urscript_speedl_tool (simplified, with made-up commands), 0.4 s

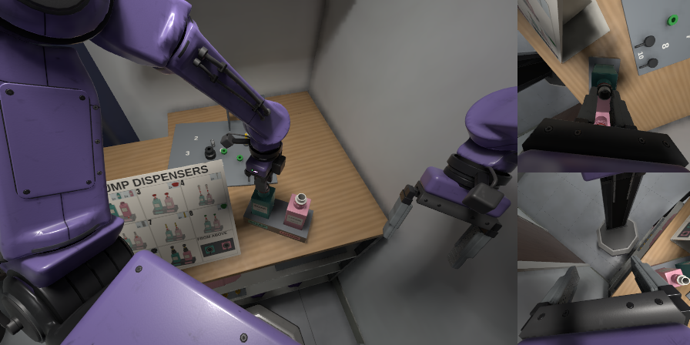R 274 388 135, -22 88 -42, -89 0 46, 94. L 14 512 341, 0 100 0, 46 0 89, 26. Base. Head 28 54. Camera 699, 0 81 59, 100 0 0

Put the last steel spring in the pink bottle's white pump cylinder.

right: speedl(in_tool([0.000, 0.000, 0.000, 0.00, 0.00, 0.00]), a=5)
right: rq_move(0)
left: speedl(in_tool([0.007, 0.008, -0.027, 0.00, 0.00, 0.00]), a=5)
left: rq_move(169)
set_base([0.000, 0.000, 0.000])
set_head([0.00, 0.00])
